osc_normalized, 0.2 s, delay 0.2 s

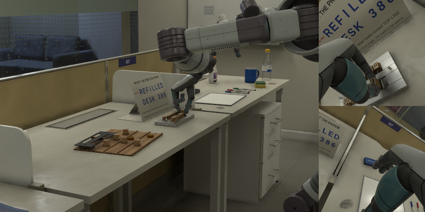R 647 -248 288, 0 0 -100, 100 0 0, 119, tips 21 -14 152, 30 130 154, 6 130 155. L 690 73 49, -11 14 -98, -97 -24 8, 3, tips 22 -42 153, 24 -75 155, 9 -55 79. Base. Camera -602 2032 555, 58 -79 -20, -81 -59 0

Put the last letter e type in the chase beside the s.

[0.000, 0.000, 0.000, 0.000, 0.000, 0.000, -1.00, 0.000, 0.000, 0.000, 0.000, 0.000, 0.000, 0.000, 0.000, 0.000, 0.004, 0.000, -0.009, -0.049, -0.061, 0.000, 1.00, 0.000, 0.000, 0.000, 0.000, 0.000, 0.000, 0.000, 0.000, 0.000, 0.000, 0.000, 0.000]
